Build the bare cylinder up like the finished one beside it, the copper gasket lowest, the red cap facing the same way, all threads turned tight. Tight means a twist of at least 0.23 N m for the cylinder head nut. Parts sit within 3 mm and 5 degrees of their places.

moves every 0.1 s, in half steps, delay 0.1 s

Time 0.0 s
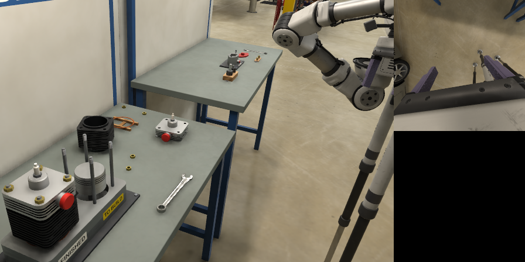C529 R623569450481596479490519598110e580551524

hold
R488506504500502502500
R466514509502506506500
R439526518504510512500
R419538526504514516500e487528546
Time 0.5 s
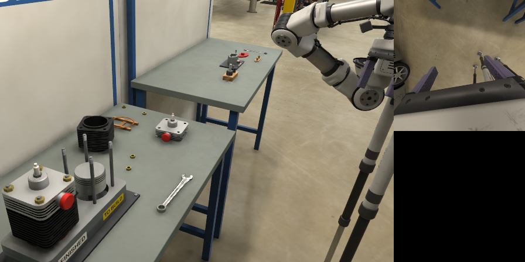C529 R617572452476595481493518598110e579553528

R407544534504516518500e488530560
R405548539506518518500e504512580
R407548546506518518500e512506582
R411550548506516518500e508518572
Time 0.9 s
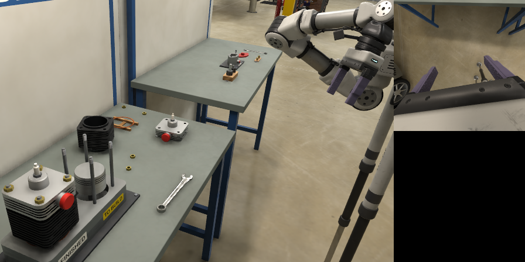C529 R598582460463592488503514599110e579557542

R413552550506516518500e504528562
R415552554508516518500e520510569
R418552558508516518500e532496573
R420552560508516518500
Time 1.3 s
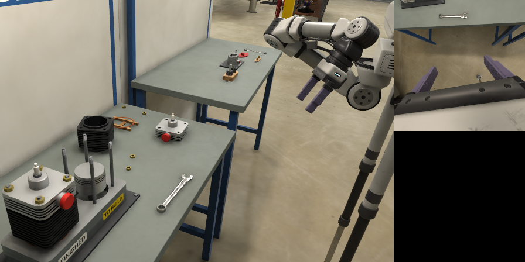C529 R580593471450587497513510599110e582560557

R422554560508516516500
R424556562508516516500
R428556566508516516500
R432554568508516516500
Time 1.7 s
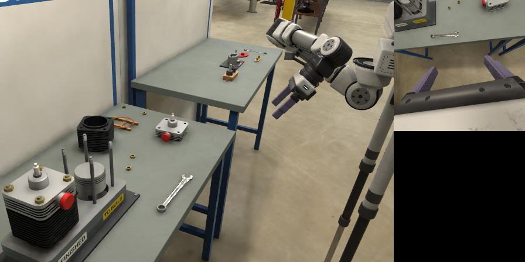C529 R564605484441580508524507597110e586564568

R434554568510516516500e515526542
R436556568510514514500e515528538
R438558570510514514500e519520539
R440556574510514514500e521516535
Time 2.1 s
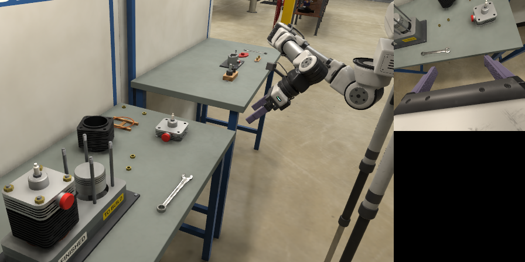C529 R550616499434573520533504594110e590569577

R442554572510514514500
R444554571510514512500
R452548563508512510500
R461540551506510508500
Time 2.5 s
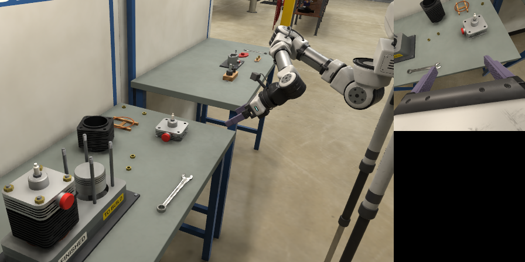C529 R539627513431565532542501591110e593572582

R473528537504508506500
R481518526504506504500
R490508514
R496504504
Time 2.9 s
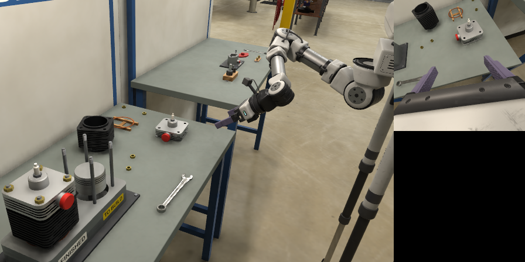C529 R534632519430562536546500589110e594574584

hold
hold
hold
B503502500
B511508502
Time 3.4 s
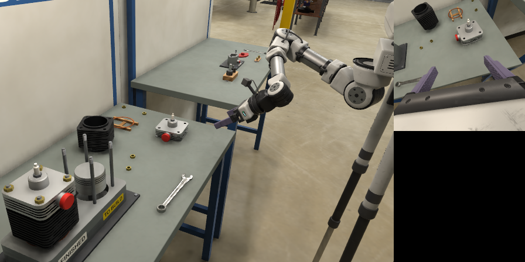C529 R534632519430562536546500589110e593574584

B521517503
R496504498500500500500 B531526505
B540532506
B546537507
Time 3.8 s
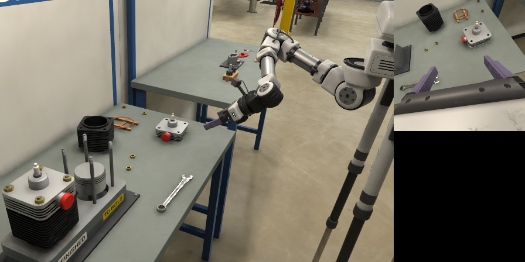C529 R522632514430562535545500589110e584574580

B549539507
B549540507
B547537507
B542533506
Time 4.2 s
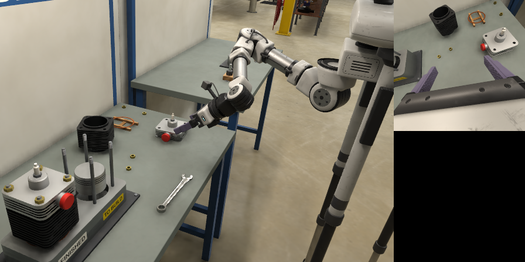C529 R494632502429562534543500590110e551574569

B534528505
B525521504
B515512503
hold
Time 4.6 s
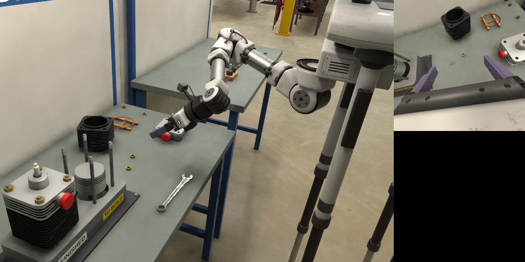C529 R479632496429562533542500591110e536574563

hold
hold
hold
hold
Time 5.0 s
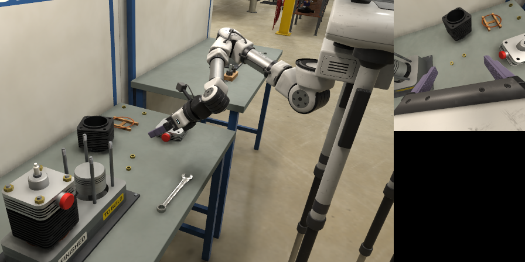C529 R480632496429562533542500591110e536574563

hold
hold
R495506520500502500500
R487512545500506502500
R477520572502508502500
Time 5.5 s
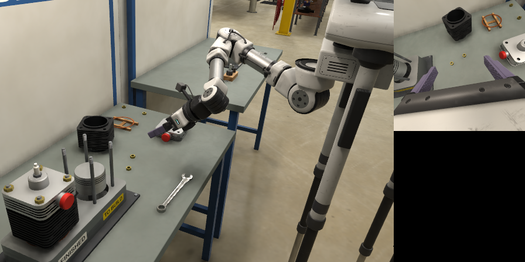C529 R479632497429562533542500591110e537575564

R472524588502510502500
R469526598502512504500
R467528600502512504500
R463530598502512504500e538510533
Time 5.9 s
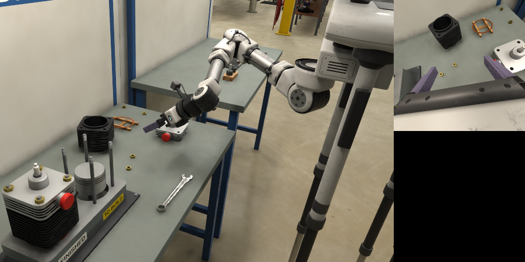C529 R473638517430559540550500587110e547578575

R459532595504512502500
R455532593504512502500
R451534591502512504500
R447534588502512504500
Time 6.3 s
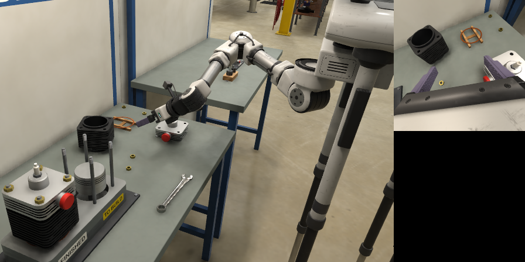C529 R464644537433557547557499582110e552581580

R444536584502512504500e498526504
R440538580504512504500e486524495
R436538576504512502500
R437538570502512502500
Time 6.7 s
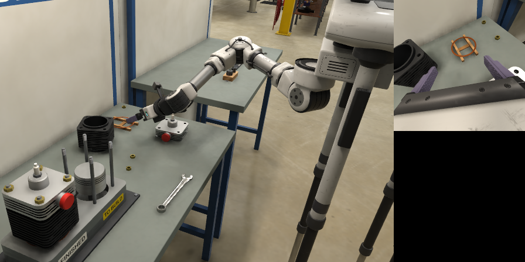C529 R452652555436555554564499577110e550587580

R437536564502512504500
R446530552502508504500
R457524541502506502500
R470516526502504500500
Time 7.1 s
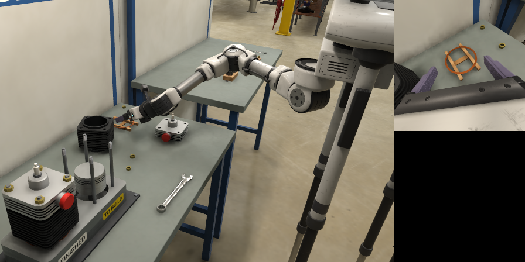C529 R440659568439553559570500572110e546594577

R481510515502504500500e487504489
R491504507
R498500502
hold
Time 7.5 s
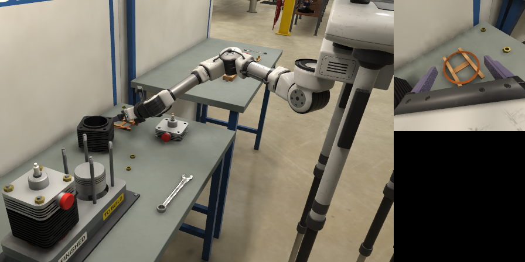C529 R437661571441552561571499570110e544595576

hold
R487510511
R474522522500498500500
R476528522
R485528513498498502500
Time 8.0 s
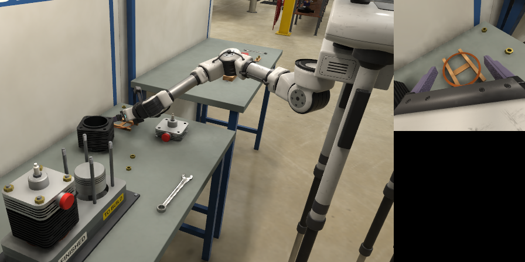C529 R434663573440552561571499570110e543597575

R492524503
R498518502
R500510500
R500504500
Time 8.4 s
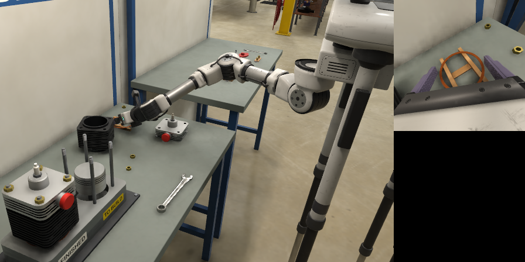C529 R432668575440552560571500571110e542601575

hold
hold
R500500500500500500497
hold
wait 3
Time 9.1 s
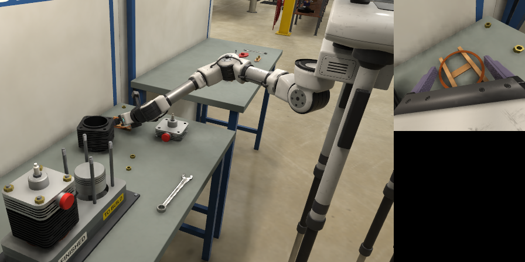C529 R432669575440552560571500571107e542601575

R500500500500500500497
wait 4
R502476496
R505450490500498500500
R514424477500496500500e511448509
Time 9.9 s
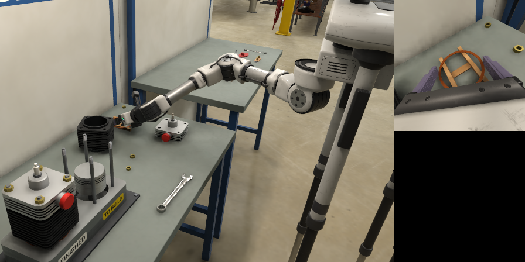C529 R432667575440552560571500571105e543600575

R523412466500494500500e519434511
R527404456500494500500e521432510
R529404454500494500500e522434506
R530402452500492500500
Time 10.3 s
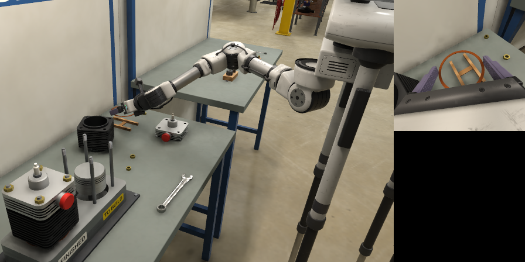C529 R437647566437552557567500574105e547585577

R528402452500492500500
R526404446500492498500
R523410437500492500500
R519418427500492500500
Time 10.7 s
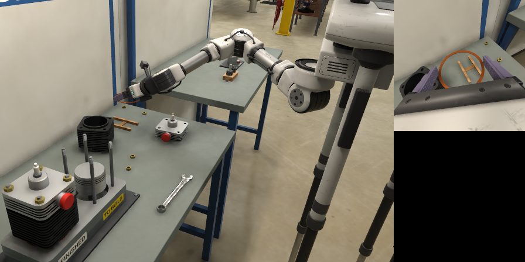C529 R443627556434552553563500578105e552573577

R516428417500492500500e489482485
R509440404500492500500e474494478
R503454398500492500500
R498468392500492500500
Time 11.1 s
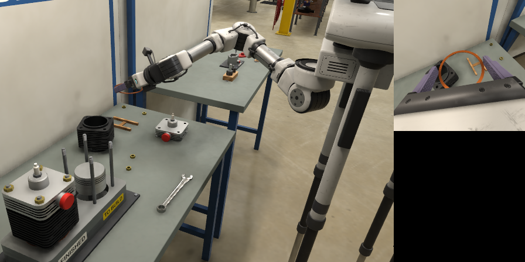C529 R446613538431552549558500581105e547569572

R494482387500492500500
R490494387500492500500
R486500389500492500500
R486504387500492500500
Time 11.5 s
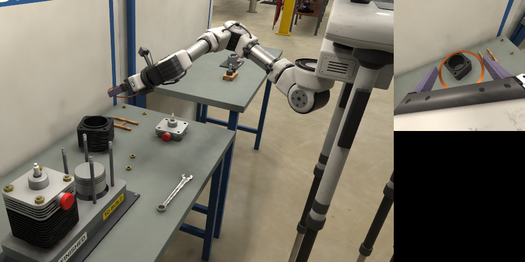C529 R445610514428552545553500585105e536569560

R486504387500492502500
R486504387500492502500e451502424
R486504387500492500500e454502418
R486504385500492500500
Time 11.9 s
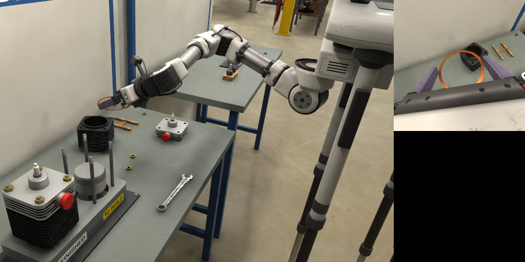C529 R442611491425552541548500587105e525569544

R486504385500492500500
R486504387500492500500
R486502387500490500500
R488502391500490502500
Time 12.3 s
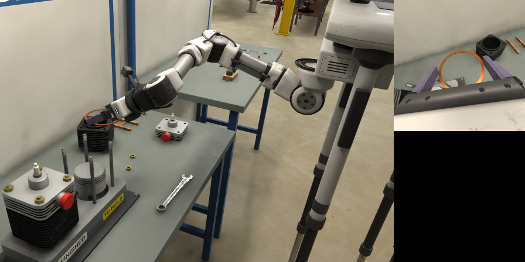C529 R439611470424552538544500590105e519572530

R488504395500492502500
R489504409500494500500
R491502427500494500500
R496500452
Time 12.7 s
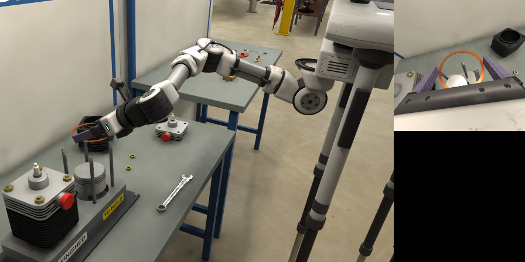C529 R436612448422552534539500592105e515575513

R496500470
R497500486
hold
hold
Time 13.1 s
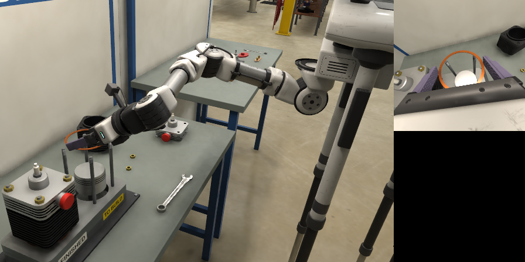C529 R435612441421552532538500593105e514576506

hold
hold
R502508500498500500500
R504518500498500498500
R502526500
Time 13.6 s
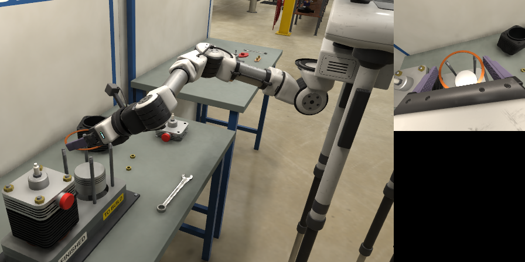C529 R436613441421553532538501593105e514577507

R502528500
R502532500
R500538500
R500550500
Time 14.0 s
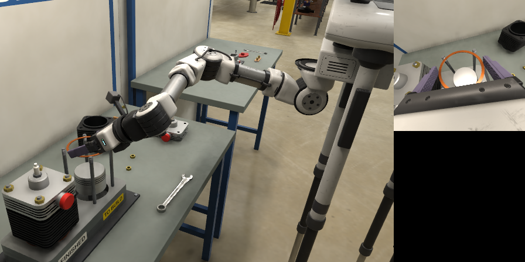C529 R436620441421553532538501593105e513580507

R500562500
R500570500
R500572500
R500572500e496530494
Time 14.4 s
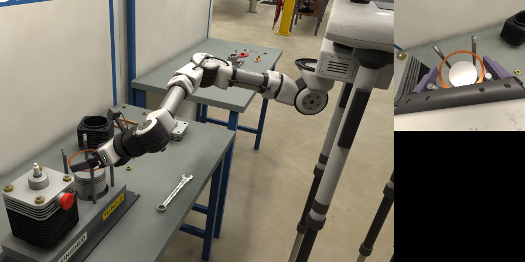C529 R436633441421553532538501593105e512587506

R500570500
R500566500
R502560500
R502546500
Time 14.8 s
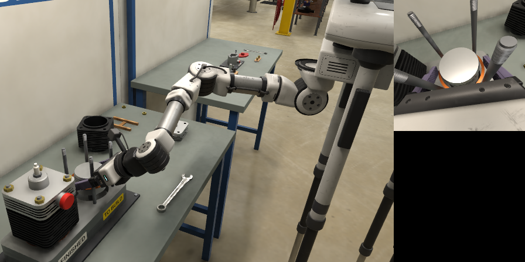C529 R436645441421553532538501592105e511592504

R500528498
R500512500
R500504500
hold
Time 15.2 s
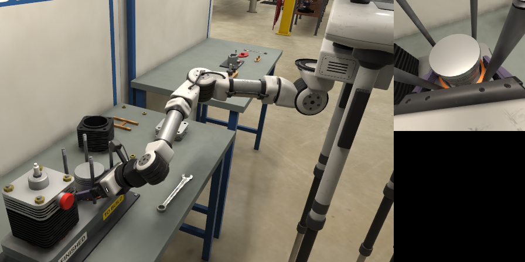C529 R436652441421553532538501592105e511596504

hold
R498504500500498498500
R498506502
R498506502
hold
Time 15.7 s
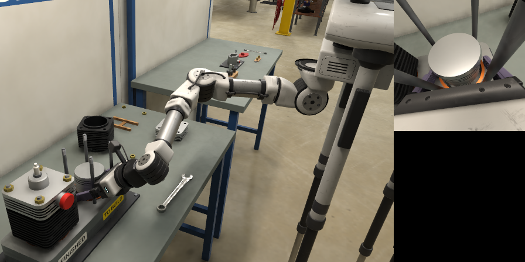C529 R435653441422553531537500593105e511596504

hold
hold
R500500500500500500504
hold
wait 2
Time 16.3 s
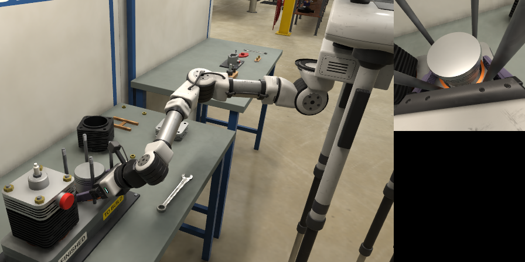C529 R435653441422553531537500593108e511596504

hold
hold
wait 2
R514490495
R531478488500502500500
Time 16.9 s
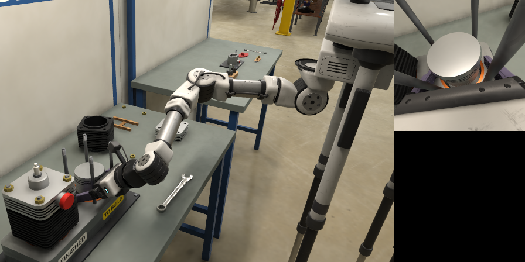C529 R436653441422553531537500593109e511596504

R547466481
R558460478
R566454475
R570452473
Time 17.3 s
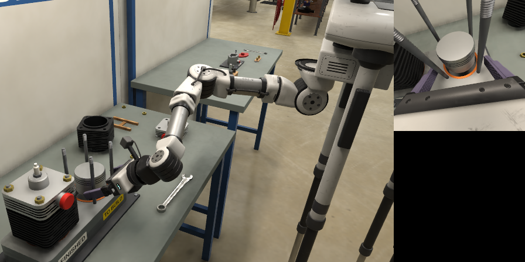C529 R448645436422553532538500593109e512591503

R562456474e503472484
R550466480e505464484
R533476486e507460486
R523486492e505472486
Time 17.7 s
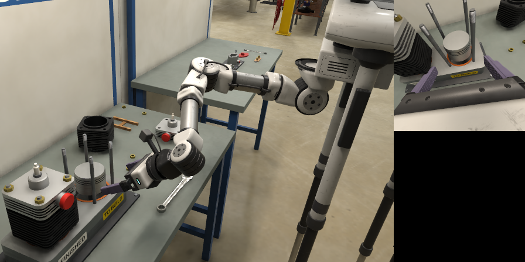C529 R459637432422553532538500593109e513584501

Re502488494
hold
hold
R500494500
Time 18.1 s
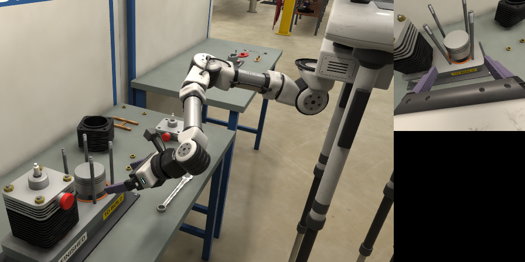C529 R460636431422553532538500593109e513583500

R500482500e500480500
R500464500e500462498
R500452500e500452500
R502454500e500454500
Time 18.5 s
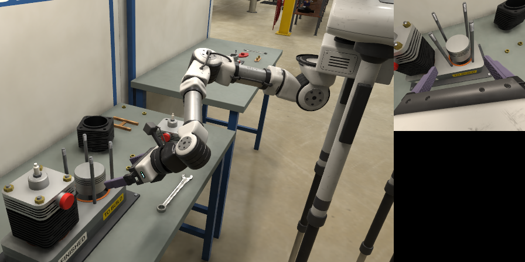C529 R460630431422553532538500593109e513576500

R500460500e500456500
R500472500e500470498
hold
hold
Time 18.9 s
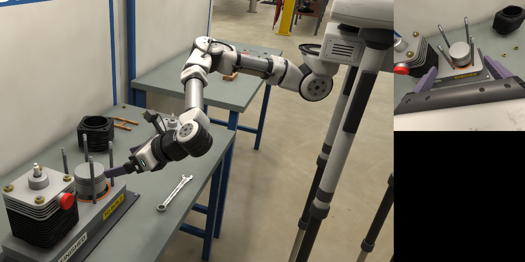C529 R460624431422553532538500593109e513570500

hold
hold
hold
R493488518498498498497
R483474535498496494500
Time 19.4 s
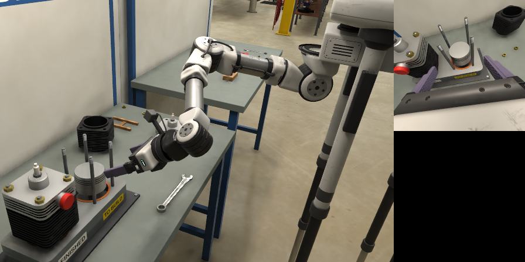C529 R460623432422554531537500593109e513569501

R474456558497494490500
R471448570495492486500
R466450584495490484500
R463458590495488484500
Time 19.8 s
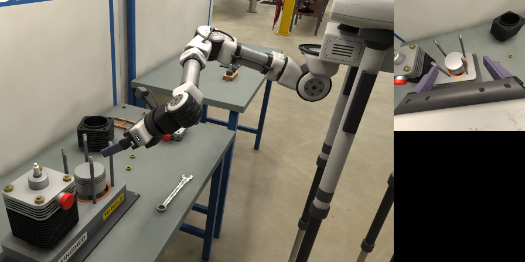C529 R454613446426562525532500595106e515563519

R459470593495488484500
R459482595495488482500
R459498597495490482500
R459510597495490482500
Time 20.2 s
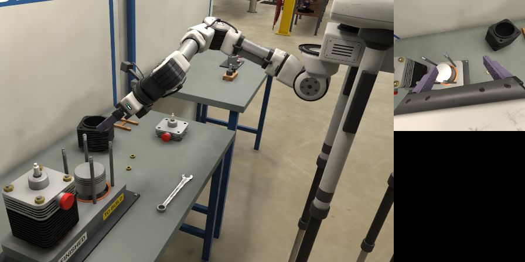C529 R445609466432572517524500597106e521561539

R461524595495490482500
R461536595497490484500
R463546594497490484500
R463550590497490484500
